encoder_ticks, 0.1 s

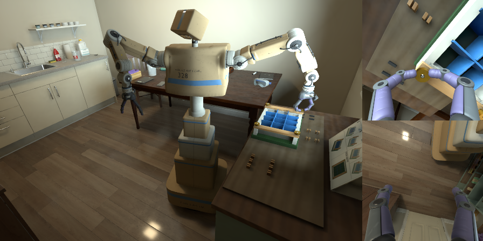R joints -38 136 19 130 -46 9 67, 295 -367 148, 0 0 -100, 0 100 0, 126, tips 0 -74 146, 0 74 147. L joints -17 119 -98 91 28 25 -146, -11 698 98, 1 0 -100, 42 -91 0, 21, tips 0 19 129, 0 -19 130. Torso joints 520. Base. Camera 1280 303 713, -82 -28 -49, -29 96 -6
1615,3593,2260,3522,1522,2153,2806,126,0,-74,146,0,74,147,1858,3397,935,3088,2367,2337,384,21,0,19,129,0,-19,130,520,0,0,2048

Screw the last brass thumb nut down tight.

1615,3593,2260,3522,1522,2153,2807,126,0,-74,146,0,74,147,1859,3396,929,3091,2367,2336,386,25,0,22,129,0,-21,130,520,0,0,2048
